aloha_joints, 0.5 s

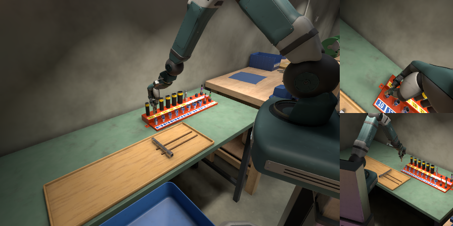R joints 12 38 113 -8 11, 615 -97 153, 4 11 -99, 94 -35 0, 0, tips 15 36 124, 16 57 125, 7 45 65. Torso joints 758. Base. Camera 147 557 554, 44 -75 -49, -87 -49 -3
[0.211, 0.656, 1.970, -0.141, 0.189, 0.00, 0.015, 0.036, 0.124, 0.016, 0.057, 0.125, 0.007, 0.045, 0.065, 0.758, 0.000, 0.000, 0.000]

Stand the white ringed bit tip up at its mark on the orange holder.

[0.425, 0.653, 1.901, -0.065, 0.140, 0.00, 0.016, 0.043, 0.122, 0.017, 0.051, 0.123, 0.007, 0.045, 0.065, 0.758, 0.000, 0.000, 0.001]
